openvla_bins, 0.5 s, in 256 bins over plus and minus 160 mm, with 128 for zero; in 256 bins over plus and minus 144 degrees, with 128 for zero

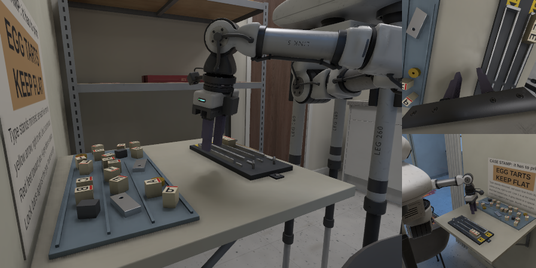R 26 20 545, -8 93 35, 59 -24 77, 35. Base. Camera 194, -2 -98 -20

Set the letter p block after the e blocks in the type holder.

86 149 27 123 111 120 82 128 128 128
